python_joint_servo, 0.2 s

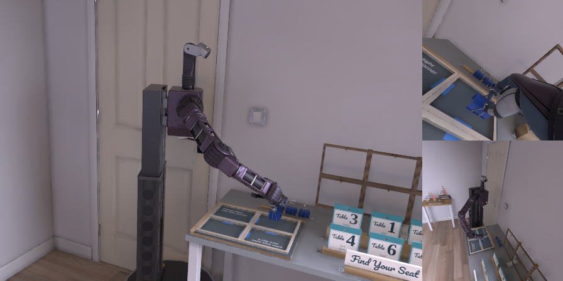R joints 45 60 -73 63 -32 52 78, 477 -299 114, 12 29 -95, 43 85 31, 0, tips 16 34 102, 18 52 104, 5 38 53, -9 36 47, -18 35 43. Torso joints 760. Base. Camera 170 -1879 838, 0 97 -26, 100 1 6
arm.servo_j([0.783, 1.044, -1.278, 1.098, -0.566, 0.905, 1.367])
arm.gripper.move(0.000)
arm.move_thumb(0.016, 0.034, 0.102)
arm.move_index(0.018, 0.052, 0.104)
arm.move_middle(0.005, 0.038, 0.053)
arm.move_ring(-0.009, 0.036, 0.047)
arm.move_little(-0.018, 0.035, 0.043)
torso.move(0.760)
base.move(0.000, 0.000, 0.000)

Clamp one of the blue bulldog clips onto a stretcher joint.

arm.servo_j([0.782, 1.039, -1.273, 1.067, -0.560, 0.929, 1.353])
arm.move_thumb(0.009, 0.039, 0.103)
arm.move_index(0.017, 0.043, 0.103)
